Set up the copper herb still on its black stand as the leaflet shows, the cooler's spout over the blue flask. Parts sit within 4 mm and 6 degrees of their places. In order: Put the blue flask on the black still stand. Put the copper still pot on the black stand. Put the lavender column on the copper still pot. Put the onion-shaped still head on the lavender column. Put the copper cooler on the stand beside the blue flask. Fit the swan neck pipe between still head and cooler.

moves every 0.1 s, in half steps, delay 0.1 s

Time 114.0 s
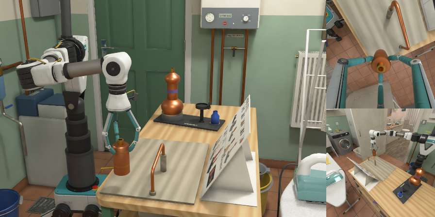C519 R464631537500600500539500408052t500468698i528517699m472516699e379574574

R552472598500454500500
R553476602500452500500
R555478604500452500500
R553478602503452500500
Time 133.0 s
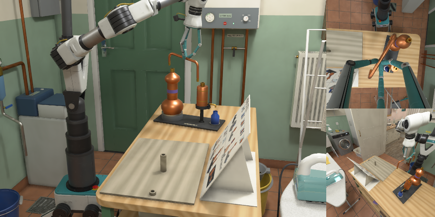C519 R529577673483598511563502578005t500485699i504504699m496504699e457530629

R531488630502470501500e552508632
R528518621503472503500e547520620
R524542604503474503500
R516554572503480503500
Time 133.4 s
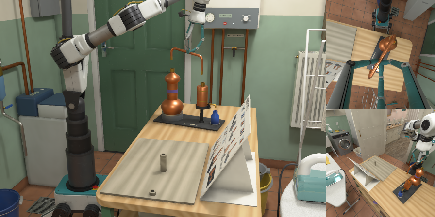C519 R535578697479597509547502588005t500485699i504504699m496504699e468531655

R507548542
R501528518501496498500
hold
R496500502
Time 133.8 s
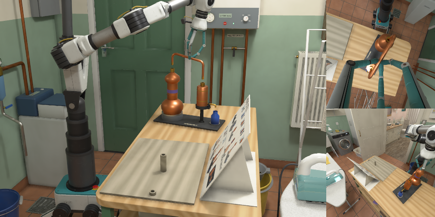C519 R536584702479597508542501591005t500485699i504504699m496504699e470535658

hold
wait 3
R496498502
hold
hold
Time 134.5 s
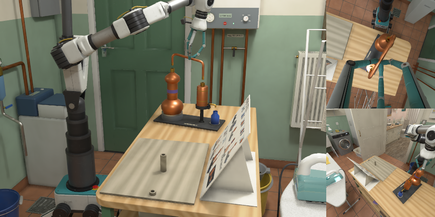C519 R536585702479597509542501591005t500485699i504504699m496504699e470535657

R497506500499498502500
R497512500
R497518500
R496518502
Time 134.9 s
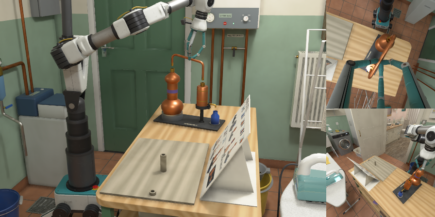C519 R536586701478597508541502591005t500485699i504504699m496504699e470536657

R496516502
R496516502
R499516502
R497516500
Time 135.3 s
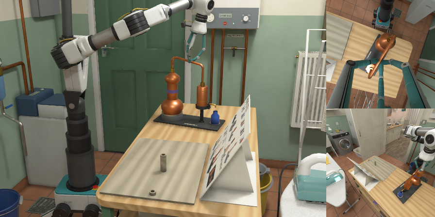C519 R536589701478597508541502591005t500485699i504504699m496504699e471537655

R496516502
R496514502
hold
R497504503
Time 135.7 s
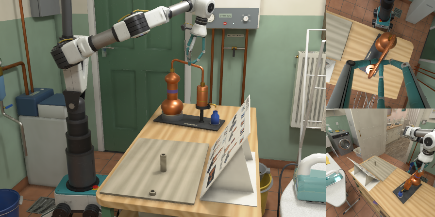C519 R536592701478597508541502591005t500485699i504504699m496504699e471538654

hold
hold
hold
Rt500517494i482488490m518488490
Rt500504497i498497496m502497496
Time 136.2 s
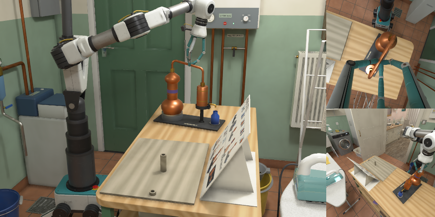C519 R536593701478597508541502591005t500485699i504504699m496504699e471539654

Rt500489500i517508500m484507500
Rt500484500i523511501m477511501
Rt500483501i523512502m477512502
Rt500492501i511506501m489506501
